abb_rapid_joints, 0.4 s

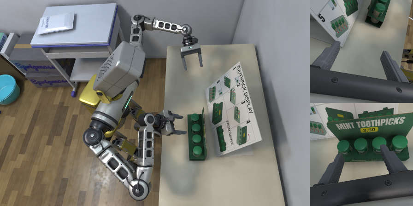R joints 77 25 -70 137 -136 93 69, 383 15 181, 65 40 -65, 52 -85 0, 72. L joints 86 116 -86 114 -38 63 -71, 321 385 165, 46 -68 -58, -83 -56 0, 81. Torso joints 326. Base. Camera 516 -357 1172, -27 39 -88, 91 39 -11
T_ROB_R: MoveAbsJ [77.0,25.0,-70.1,136.7,-136.4,93.4,69.0], vmax, fine, tool0;
T_ROB_R: g_MoveTo 71.9;
T_ROB_L: MoveAbsJ [85.5,115.8,-86.2,114.4,-38.0,63.2,-70.8], vmax, fine, tool0;
T_ROB_L: g_MoveTo 80.9;
Set_torso [326.4];
Set_base [0.0,0.0,0.0];

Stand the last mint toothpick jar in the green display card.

Stop;
